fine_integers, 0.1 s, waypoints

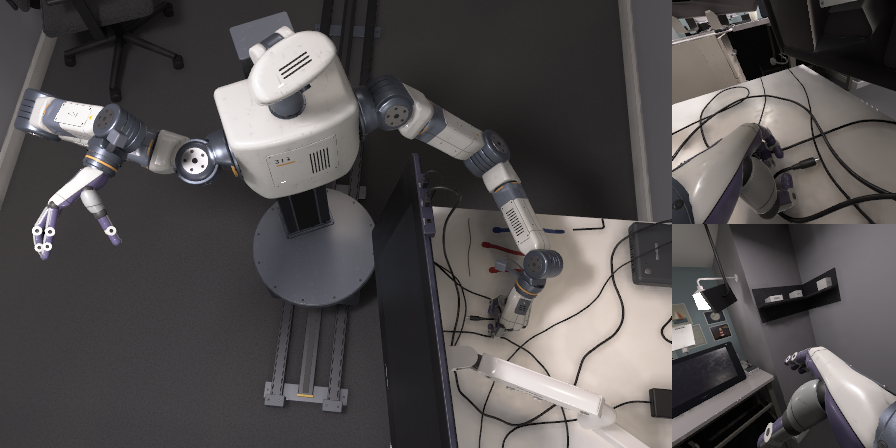R 284 -437 1352, 87 -15 -46, 3 -94 35, 96, tips 15 -12 123, 21 106 124, 4 106 125, -13 107 122, -28 104 102. L 541 337 746, -18 -38 -91, -90 43 0, 12, tips 17 -28 106, 17 -66 108, 7 -43 75, -10 -40 66, -22 -40 59. Base. Camera 808 -92 2354, -38 8 -92, 32 95 -5
28427,-43655,135184,24452,2935,14293,9600,1494,-1202,12307,2112,10564,12424,394,10632,12533,-1255,10667,12163,-2812,10437,10222,54117,33718,74623,14659,-23319,3279,1213,1704,-2776,10640,1744,-6641,10768,666,-4337,7454,-987,-4049,6578,-2166,-3959,5890,0,0,0

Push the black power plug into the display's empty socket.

28411,-43665,135182,24451,2933,14296,9600,1492,-1200,12307,2113,10562,12425,393,10631,12533,-1256,10666,12164,-2812,10435,10223,52916,31519,75930,14483,-23401,3217,1247,1717,-2776,10706,1697,-6607,10760,666,-4340,7467,-989,-4054,6602,-2121,-3977,5843,-9,-9,-6
